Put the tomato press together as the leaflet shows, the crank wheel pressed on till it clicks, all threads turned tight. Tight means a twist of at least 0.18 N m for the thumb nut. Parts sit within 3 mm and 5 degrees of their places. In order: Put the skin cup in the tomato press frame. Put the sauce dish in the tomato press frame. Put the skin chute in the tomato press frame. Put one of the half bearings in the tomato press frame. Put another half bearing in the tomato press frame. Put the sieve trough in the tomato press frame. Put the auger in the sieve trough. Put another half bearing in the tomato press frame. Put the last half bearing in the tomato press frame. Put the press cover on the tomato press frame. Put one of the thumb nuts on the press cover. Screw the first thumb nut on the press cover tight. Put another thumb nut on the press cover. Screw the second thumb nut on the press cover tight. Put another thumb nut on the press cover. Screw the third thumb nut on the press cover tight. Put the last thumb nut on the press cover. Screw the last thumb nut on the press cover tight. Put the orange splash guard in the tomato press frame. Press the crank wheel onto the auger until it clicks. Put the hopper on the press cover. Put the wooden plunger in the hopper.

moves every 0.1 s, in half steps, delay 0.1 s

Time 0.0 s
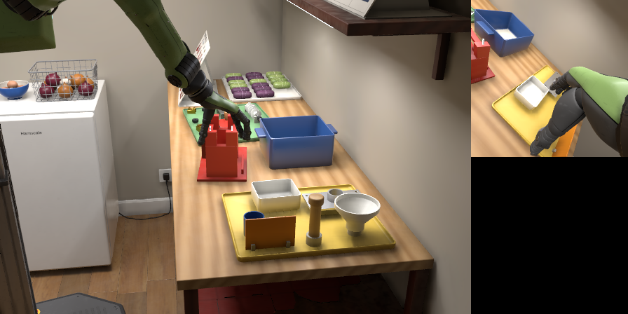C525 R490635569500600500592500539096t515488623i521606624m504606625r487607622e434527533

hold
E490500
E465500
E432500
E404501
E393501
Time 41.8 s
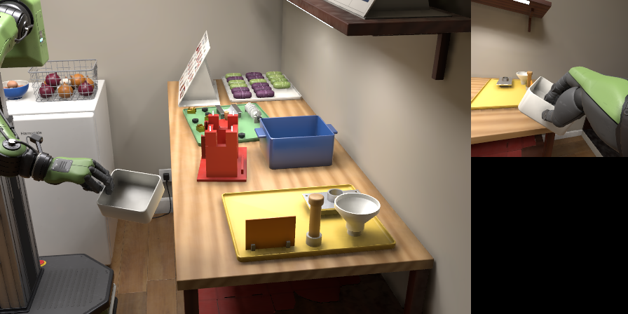C525 R417649525555577533583457463000t515539624i524555625m506553625r490543556e333597569

hold
Ri498493497
hold
hold
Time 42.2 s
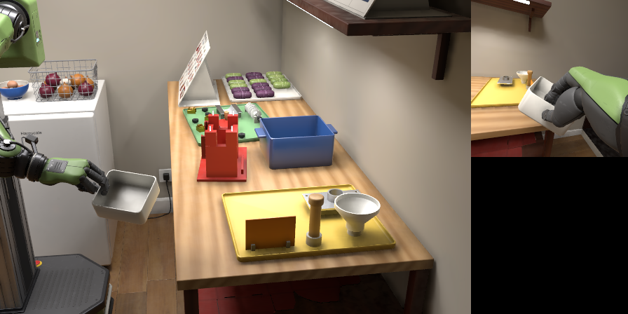C525 R419649525554577533583458463000t515539624i523555625m506553625r490543556e332597569

hold
R511496530498490501500 B500500500
R528498562497480505500
R536500587496472508500
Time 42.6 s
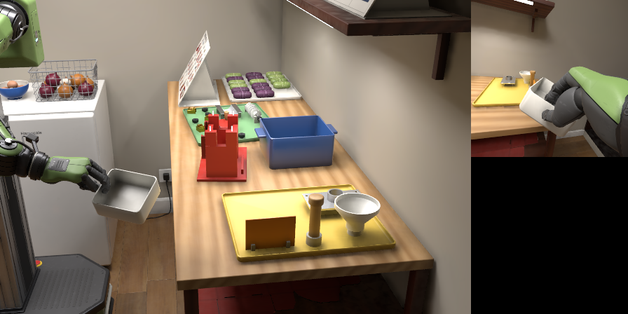C525 R421649531551578536586459469000t515539624i523555625m506552625r490543556e332595569

R529502598498470510500
R520506603498468510500
R513508604498470510500
R508512605500470510500
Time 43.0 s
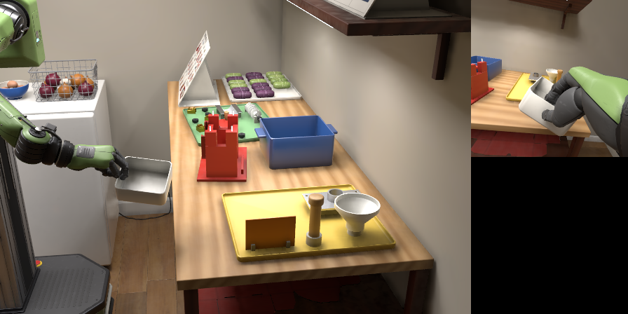C525 R426651552536582544593465490000t515539624i523555625m506553625r490543556e333589567

R501514605500470510500
R493514604500472510500
R487514604502472512500
R480516602503472510500t500510497m500496499
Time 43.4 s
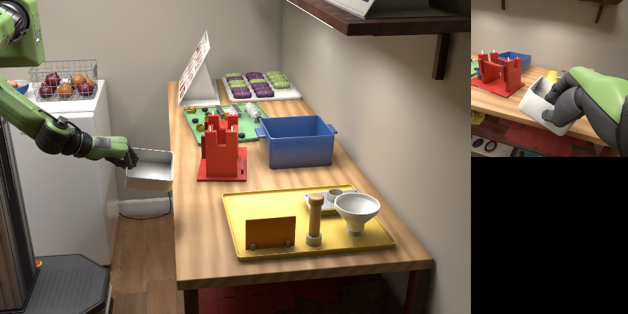C525 R424655578517584551596474512000t515539624i523555625m506553625r490543556e335583567

R473516600503474510500
R469514598505474512500
R464516597505476509500
R460518596505478506500
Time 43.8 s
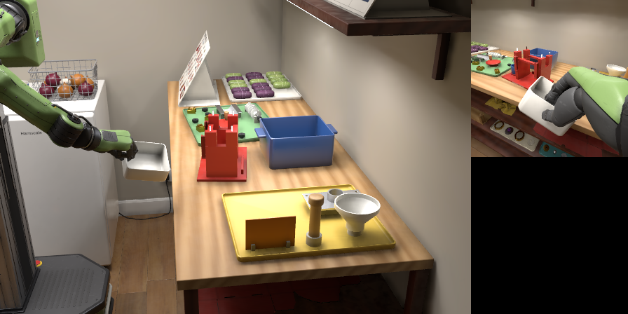C525 R417658596503584555594479527000t515539624i523555625m506553625r490543556e338580567

R457520593503482500500
R467526582500492487500
R481528568495502475500
R497524547492512468500
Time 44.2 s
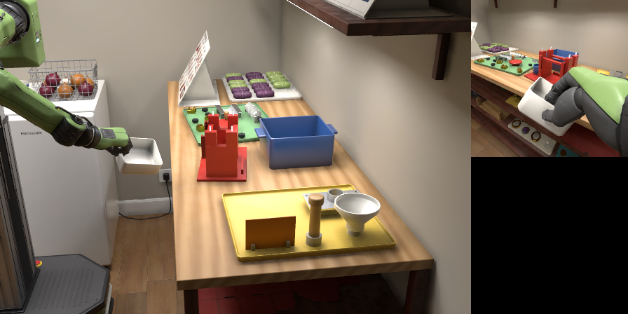C525 R411664615508584554590470533000t515539624i523555625m506553626r490543556e333585567

R512522527490518469500
R521520513490520472500
R526522510488522473500
R529522507487526475500
